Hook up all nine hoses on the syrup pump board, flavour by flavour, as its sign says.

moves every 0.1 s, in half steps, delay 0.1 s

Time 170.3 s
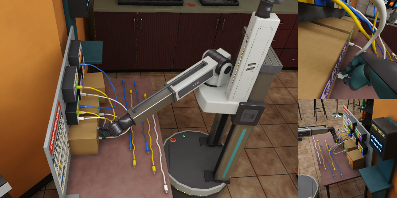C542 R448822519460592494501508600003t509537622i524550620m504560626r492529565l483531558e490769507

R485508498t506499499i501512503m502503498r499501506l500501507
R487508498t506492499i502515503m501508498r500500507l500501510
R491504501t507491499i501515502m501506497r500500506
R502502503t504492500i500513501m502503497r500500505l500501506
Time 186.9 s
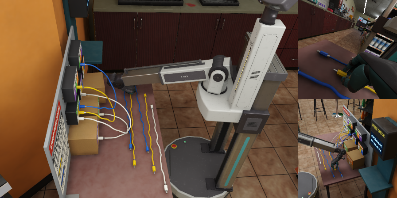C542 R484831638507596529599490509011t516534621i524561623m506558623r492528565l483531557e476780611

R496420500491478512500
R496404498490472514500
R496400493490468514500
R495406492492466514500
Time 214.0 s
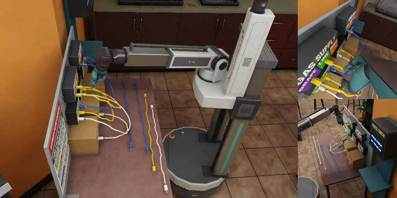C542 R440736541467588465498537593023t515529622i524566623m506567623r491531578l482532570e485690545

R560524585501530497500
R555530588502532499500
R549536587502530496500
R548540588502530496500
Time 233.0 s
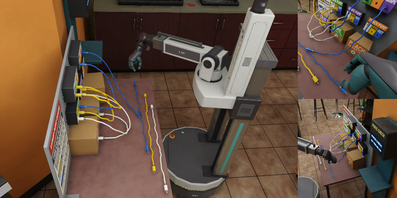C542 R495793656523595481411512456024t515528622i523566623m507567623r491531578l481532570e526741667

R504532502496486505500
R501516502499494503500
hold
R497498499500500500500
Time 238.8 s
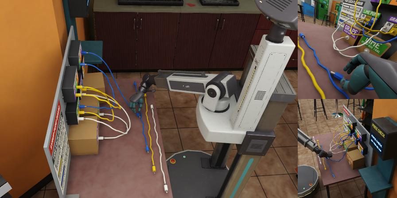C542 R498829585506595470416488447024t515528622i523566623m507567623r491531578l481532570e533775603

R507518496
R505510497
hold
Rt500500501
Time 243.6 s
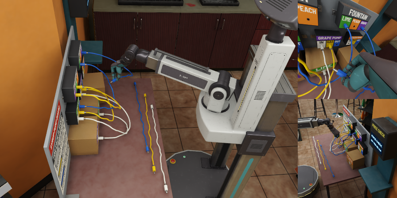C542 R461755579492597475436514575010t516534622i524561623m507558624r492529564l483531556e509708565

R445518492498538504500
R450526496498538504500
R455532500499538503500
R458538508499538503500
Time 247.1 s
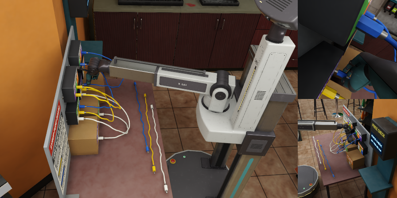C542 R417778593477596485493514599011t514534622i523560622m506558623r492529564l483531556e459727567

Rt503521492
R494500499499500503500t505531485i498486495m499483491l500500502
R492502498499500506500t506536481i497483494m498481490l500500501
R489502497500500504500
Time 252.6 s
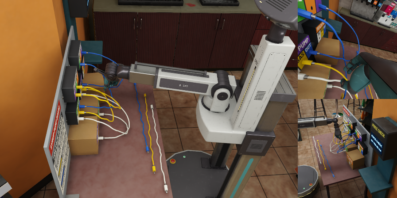C542 R453768571467594494530516594023t515529622i524567623m506567623r491531579l482532570e487719545

R592530516500538496500
R589536522501538494500
R586540524501538494500
R582544526501540494500
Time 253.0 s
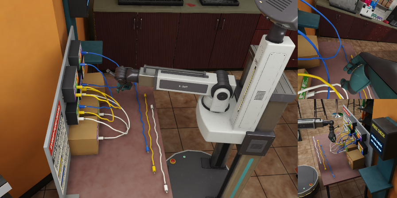C542 R475776576469595505558515580023t515529622i524567623m506567623r491531579l482532570e502725546

R581546528503540493500
R578550527505538492500
R574554525505538492500
R573556523506538491500
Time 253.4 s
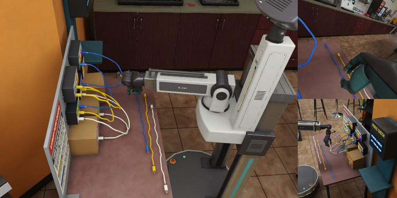C542 R493787581476596515579510560023t515529622i524567623m506567623r491531579l482532570e510735550

R572560521506538491500
R569562521507536489500
R567566520509536488500
R565570518509536488500
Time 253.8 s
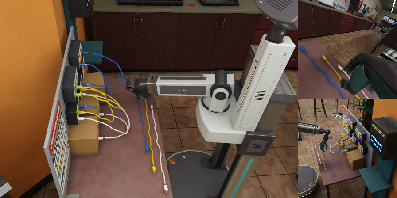C542 R509801586488596526593501536023t515529622i524567623m506567623r491531579l482532570e514748554

R563572518509534488500
R559578515509532485500
R551574513509526485500
R534558509507516489500
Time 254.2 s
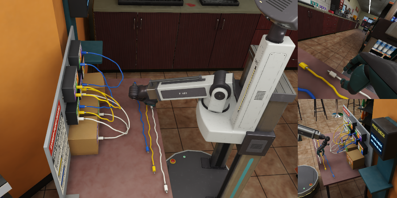C542 R522815590503594533598491515023t515529622i524567623m506567623r491531579l482532570e516760558

R518534506503508493500
R507516503
R500504500499502498500
hold
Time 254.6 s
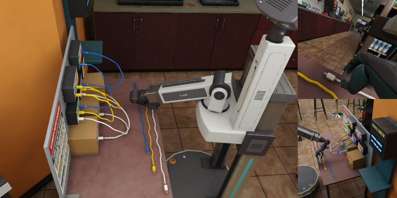C542 R526822591509593535599487509023t515529622i524567623m506567623r491531579l482532570e516770560

hold
R497502511500498500500
R496506524
R495512534502498499500
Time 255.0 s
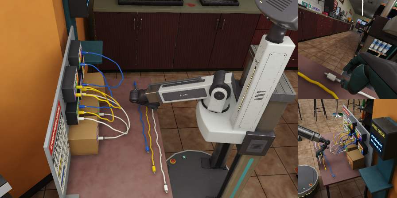C542 R526822593509593535599487510023t515529622i524567623m506567623r491531579l482532570e516770562

R494518536
R495522526500498500500
R497524511
R498526504
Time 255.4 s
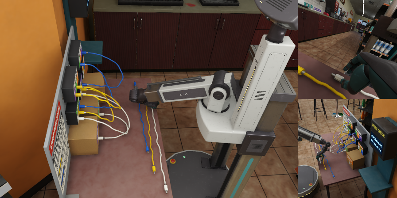C542 R525827598509593536598486511023t515529622i524567623m506567623r491531579l482532570e515775566

R498526501
R497522499
R496518500
R496512500
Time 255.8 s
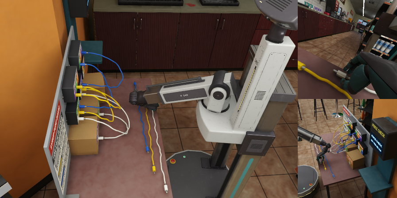C542 R525832599509593536598486511023t515529622i524567623m506567623r491531579l482532570e514778566

hold
R500502500
Rt499499501
Rt499500501i500498500m500498500
Rt499504501i500495500m500495500
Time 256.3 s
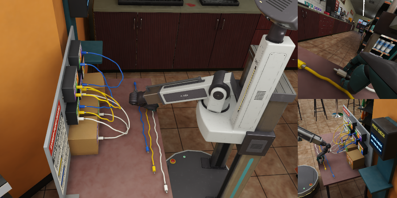C542 R525832598508593536599487511022t516529622i524566623m506566623r491531579l482532570e514779566

Rt499504500i500494499m500495500
Rt499505500i500494499m500495500
Rt499505500i500501500m500495500
Rt499500500m500495500
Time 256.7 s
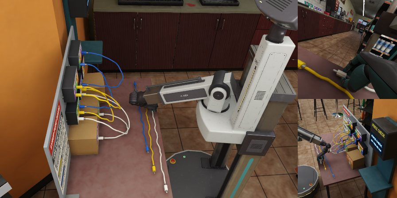C542 R525832598508593536599487511013t516533622i524562623m506560623r491531579l482532570e514779566

Rm500497500
Rt500507497i499497499m500497498r500500498
Rt500514495i499493499m500494497r500499496l501499497
Rt501519492i499491498m499491495l501499496
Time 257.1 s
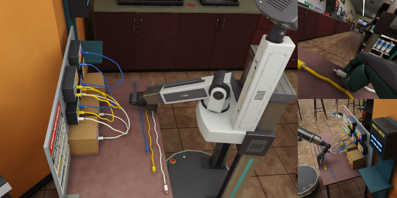C542 R525832598509593536598487511012t516534622i523562623m507559623r491531578l482532570e514779566

Rt500512496i499495499m499493497r500499496l502499496
Ri499494499r500499496l502499496
Rr500499496l501500496
Rt501513496r500499496l501499496
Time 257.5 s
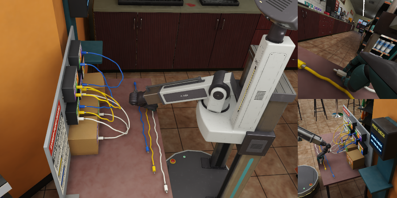C542 R525832598509593536598487511011t516535621i523562623m506559623r492530573l484531564e514779566

Rt501515494i499492498m500491496r500499496l501499496
R498500501t501518493i499491498m500490496r500499496l501500496
R488488500499500503500r500499496
R478470502495498508500t501512496i499494499m499493497r500499496
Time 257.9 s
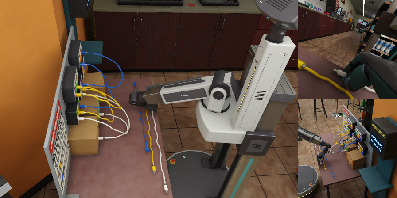C542 R524832598508593536599487511010t516535622i523562623m507559623r492529570l484530559e514779566

R461450513491498515500t501513496r500500496l500500498
R448436530486498523500m499492497r500500496
R442438550486494530500t501514495i499494499
R443450568488490533500t501516493i499492498m500491496r500500497
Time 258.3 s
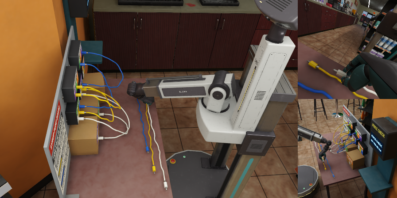C542 R515821603495596528599501513010t516535622i523561623m506559623r492528566l484530557e512767571

R447464585489486535500t501518493i499491498m500490496
R449476593491484534500t502519492
R455486591495478529500r500501497
R461490585498472527500m499489495
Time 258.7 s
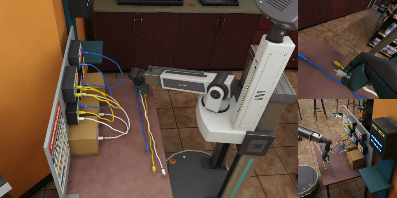C542 R501813623466592517592530525010t516535622i523561623m507559623r492528565l484530556e514753591

R465494573498468523500
R470496558499466517500
R473498547498464513500
R476502536499464510500
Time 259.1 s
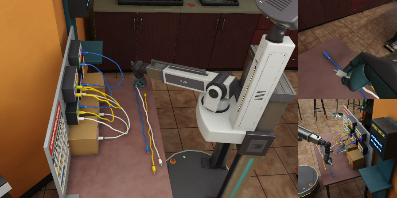C542 R494811636451587504578542546010t516535622i523561623m506559623r492529564l483530556e517751603

R476504529497462507500
R477504524498462504500
R475504520498462504500t501516494i499493498m500491496
R475506516497462502500t501515494m500492496
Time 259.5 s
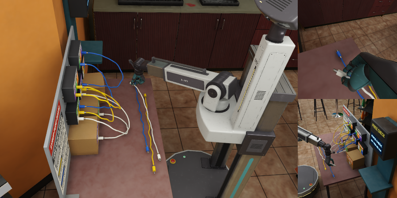C542 R489812641449585489563546563010t516535622i523561623m506559623r492529564l483530556e518752609

R472510515494462501500t501514495i499494498
R470512516493462500500
R470512516493464500500t501515495
R466512514492464503500t501514495m499492497
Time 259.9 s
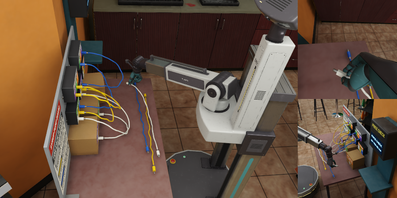C542 R483814644455584469540550577010t516535622i523561623m507559623r492529564l483530556e515754619

R464514513492462503500
R462516512492462503500t501515494
R461518510492464503500t501514495
R459518506493464504500t501516494i499493498m499491496
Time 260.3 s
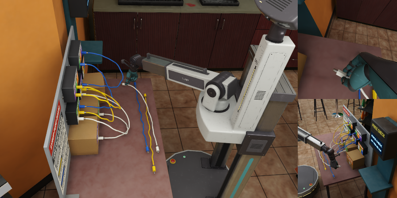C542 R475818646465581453516555582010t516535622i523561623m507559624r492529564l483530556e509757629

R452518499493462504500t501514495i500494499m499492497
R446518493493462504500t501516494i499492498m499491496
R438518480495464503500t501514495i499493499m500492497
R433518468497468502500t501516494i499492498m500491496
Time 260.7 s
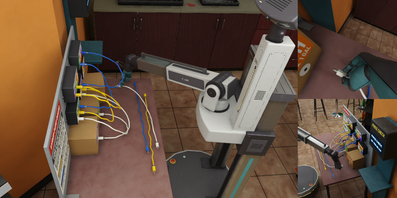C542 R464822644478578441491559580010t516535622i523561623m506559624r492529564l483530556e498762634

R446514466500478500500t501514495i499493498m500492496
R464508473502490499500t501516494i499492498m499491496
R482502483502496499500t500514495i499493498m499492496
hold
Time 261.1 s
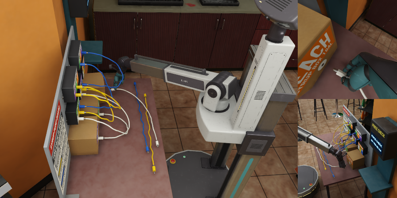C542 R455824638486578439482559579010t516535622i524561623m506559624r492529564l483530556e490764631

hold
hold
R489500497
R478498495499500503500
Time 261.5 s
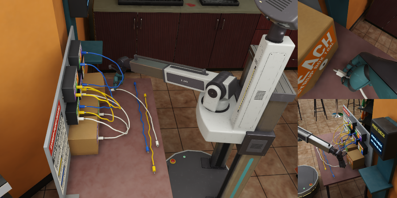C542 R455824638485578439482559579010t516535622i524561622m506559623r492529564l483530556e489763631

R470498493
R466498491499500503500
R470500493499500503500
R478500495
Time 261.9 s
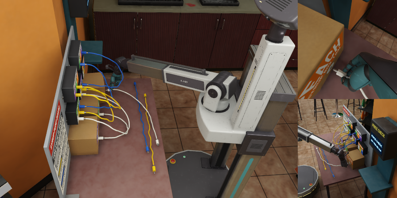C542 R448823636484577439481559579010t516535622i524561622m506559623r492529564l483530556e484764630

R483500496
R486498497
hold
R494500499t502516494m499491496
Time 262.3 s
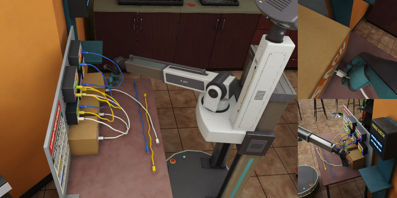C542 R446823636484577439481559579010t515535622i524561622m506559623r492529564l483530556e482764630

Rt502518493i499492498m499490496
Rt502520492i499491498m499489495
Rt503523490i498489497m500487494r499500499
R496500498499502503500t505533483i497483495m499482491l500501502
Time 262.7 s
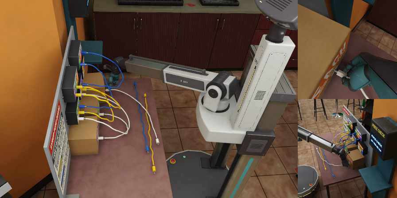C542 R446823636484577439481559579010t515535622i524561623m506559623r492529564l483530556e482764630

R494500494499506506500t505535481i497482494m499481490
R483502487499508506500l500500501
R475500483499510503500t503536480i497482494m495482490
R469500477501512502500
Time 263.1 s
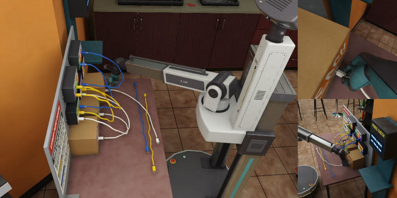C542 R444823635478576439484558580008t516535622i524560622m508558623r492529564l483531556e482764628

R465500474500510500500
R463502471498510501500m499480490
R464504473499508503500
R468504475499504503500
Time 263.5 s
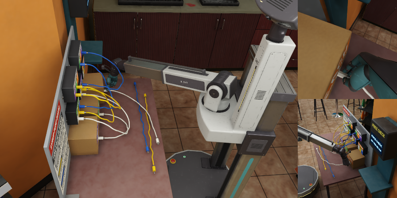C542 R441823633473577442491558581007t511536622i524558622m505558623r492529564l483531556e479764625

hold
hold
Rt508536480i496483494m500479489
hold
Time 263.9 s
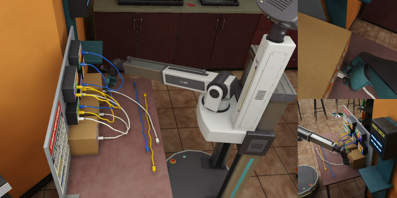C542 R439823632473577442492558581007t512536622i524558622m505558623r492529564l483531556e478764624

hold
hold
hold
hold
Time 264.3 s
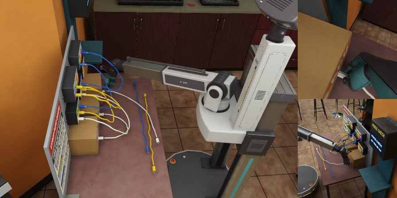C542 R438823631473577442491558581007t511536622i521558622m504558623r492529564l483531556e477764623

hold
R490504485
R492504479
R485506476498502501500
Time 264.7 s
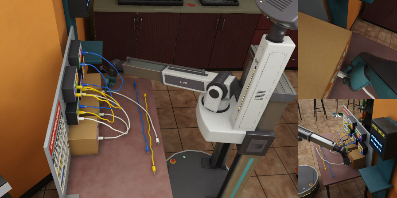C542 R438823631473577442491558581007t512537622i521559622m504559624r492529564l483531556e478764622

R478506476498504501500
R475506478
R471508480498502501500
hold
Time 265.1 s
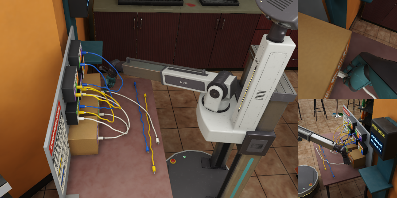C542 R437823630471577443494558581007t510537622i521558622m504559624r492529564l483531556e476764621

hold
hold
hold
hold
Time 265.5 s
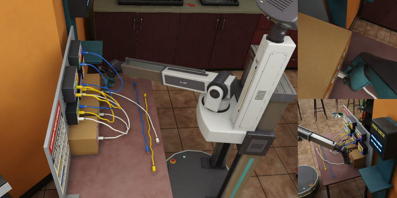C542 R436823629471577443494558581007t511536622i521558622m504559624r492529564l483531556e475764621

hold
hold
hold
hold
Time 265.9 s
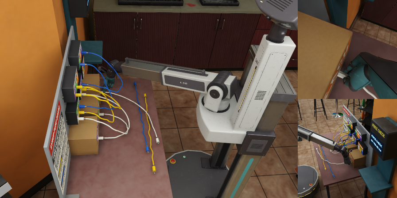C542 R436823629471576442494559581007t511536622i521558622m504558624r492529564l483531556e475764621

R491504494t509534482i499484494m501480490
R495504496t508532484i500485495m501481491
R499504498t507529486i500487496m501482492
R502502499t506528487i499488496m499484492
R500500500m498483492
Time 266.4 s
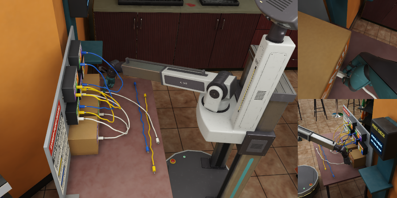C542 R437823629471576442493559581007t514535622i524557622m507558624r492529564l483531556e477764621

Rt504528488m499484492
Rt505527488
Rt504521493i498493498m500488495r500500498
Rt502515495i499496499m498490496r500500499l501500501
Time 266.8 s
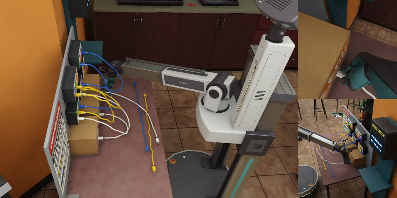C542 R437823629471576442493559581007t514535623i524557622m508558624r492529564l483531556e477764621

Rt501513496i499497499m498492497r500501501l501500502
Rt501510496i500499499m499494497r500501502l500501504
Rt501503498i500504501m500501498r500500505l500500505
Rt501496498i500508501m500507498r499501509l500500509
Rt501494499i500508501m500508499r500501506l500500507
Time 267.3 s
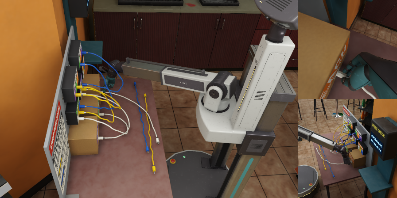C542 R437823629471576442493559581011t514534623i524559622m506560624r492529568l482531560e477764621

Rt501494499i500507500m500508499
Rt500496500i500503500m500503500r500501503l500501502
Rt500499500l500501502
Rr499501503l500501502
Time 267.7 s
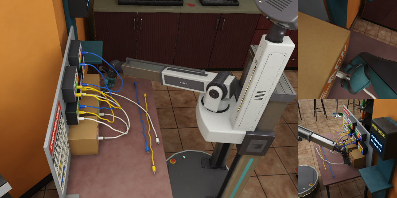C542 R437823629471576442493559581024t515528622i524567623m506567623r492531575l482531566e477764621

Rr500500503l500501504
Rr500500502
hold
hold
R505488504500504500500
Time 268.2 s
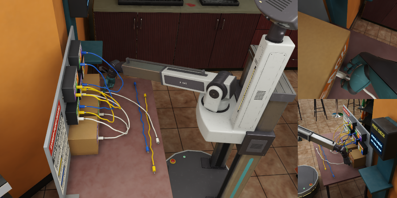C542 R437823629471576442493559581024t515528622i524567623m506567623r491531578l482532570e477764621

R515472512
R532460537497492499500
R544456562493482500500
R548462576492478503500
